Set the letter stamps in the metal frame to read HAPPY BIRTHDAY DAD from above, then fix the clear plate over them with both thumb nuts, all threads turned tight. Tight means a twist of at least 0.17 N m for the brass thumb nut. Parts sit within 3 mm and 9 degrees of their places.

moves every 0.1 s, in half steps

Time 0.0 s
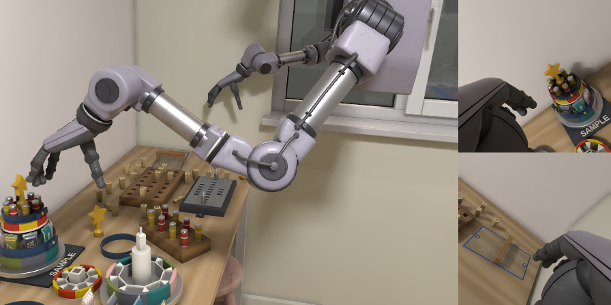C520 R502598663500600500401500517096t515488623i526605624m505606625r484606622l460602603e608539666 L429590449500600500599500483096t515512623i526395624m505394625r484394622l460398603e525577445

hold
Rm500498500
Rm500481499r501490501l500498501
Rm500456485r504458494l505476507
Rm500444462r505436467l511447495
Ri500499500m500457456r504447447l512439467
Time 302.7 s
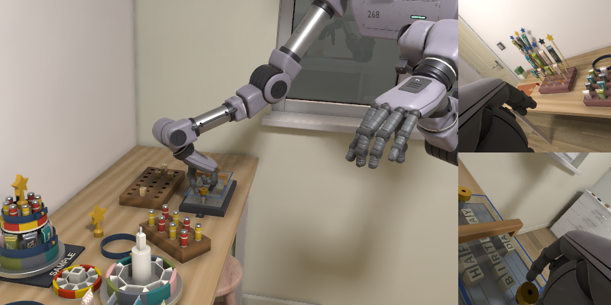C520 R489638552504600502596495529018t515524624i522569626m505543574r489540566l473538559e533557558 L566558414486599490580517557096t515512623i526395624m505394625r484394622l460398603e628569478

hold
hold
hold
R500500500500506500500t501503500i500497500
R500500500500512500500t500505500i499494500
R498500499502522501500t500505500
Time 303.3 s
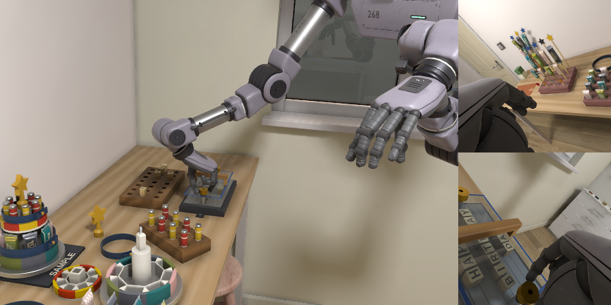C520 R489638552504600503597495525015t515526624i522567626m505543574r489540566l473538559e532556558 L566558414486599490580517557096t515512623i526395624m505394625r484394622l460398603e628569478

R498500499500532500500t500505500i500494500
R498500499500552500500t501504499i500495499
R499500502500572500500t501511497i499487496m500500498r500500498l500500499
R498500501499590502500t502518494i498480492m500500497r500500497l500500497
R497500503498604501500t503521493i498479491m500500497
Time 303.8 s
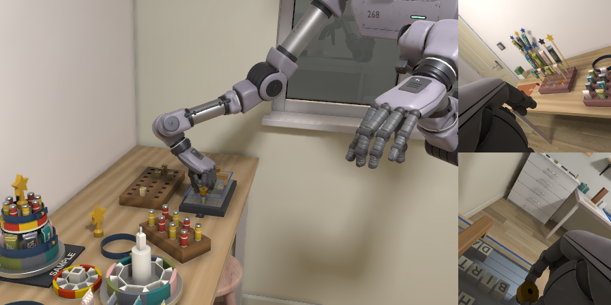C520 R488638552504600501595496469010t514529624i522563626m505543572r489540565l473538558e532557570 L565558414486599490580517557096t515512623i526395624m505394625r484394622l460398603e628569478

R497500503498610499500t504521493i498478491m500500497r500500497
R497498503498612499500m500500497r500500497l500500498
R499498504498610501500m500500497l500500498
R499498504498612501500t506521493m500500497r500500497l500500498
R499500502498612501500m500500497l500501498
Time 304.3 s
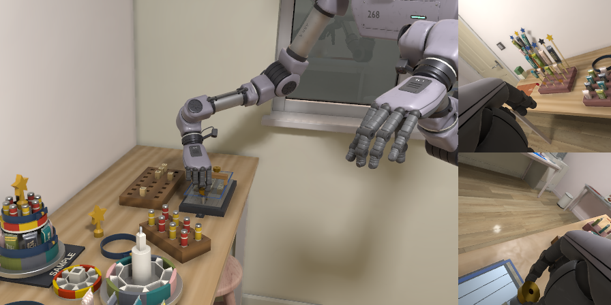C520 R488638552503600497522497403009t512530624i522563626m505543568r489540561l473538555e548559600 L566558414486599490580517557096t515512623i526395624m505394625r484394622l460398603e628569477

R501500502499612504500m500500497r500501497l500501498
R501500502499606504500
R501500502499600504500m500500497r500501498l500501498
R501498502499598502500
R501498502499592502500
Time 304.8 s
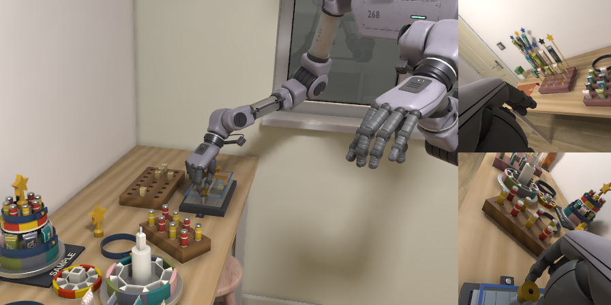C520 R488638553500600496431497427009t513530624i522563626m505544564r488541557l472539552e572562606 L566558414486599490580517557096t515512623i526395624m505394625r484394622l460398603e628569478

R502498501501594504500t506521493m500502499r500501499l500501499
R502498499501592504500
R502498499501594502500
R502498499501600502500
R502498499503608503500
